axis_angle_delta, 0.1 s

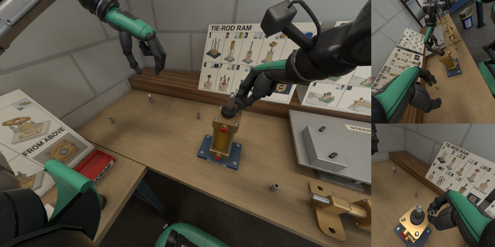R 466 19 1046, -9 32 -94, 95 30 1, 5, tips 14 38 124, 24 55 125, 6 59 125, -10 40 59, -21 39 53. L 436 290 1122, 1 -1 -100, -35 94 -1, 40, tips 15 -20 125, 23 -74 125, 6 -75 126, -10 -41 66, -22 -39 60. Base. Head 24 36. Camera 153 36 1256, 63 33 -71, 40 -91 -7

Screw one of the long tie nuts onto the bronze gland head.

right position: 0.1 0.1 0.1; rotation: 0.01 0.01 -1.00 27.8; gripper: 0.0; thumb: 0.4 2.1 -0.8; index: -0.3 -1.1 -0.4; middle: -0.1 -1.2 -0.6; ring: 0.0 0.1 -0.1; little: 0.0 0.0 -0.1
left position: 0.0 0.0 0.0; gripper: 4.0; thumb: 0.0 0.0 0.0; index: 0.0 0.0 0.1; ring: 0.0 0.0 0.0; little: 0.0 -0.1 0.0
base: 0.0 0.0 0.0
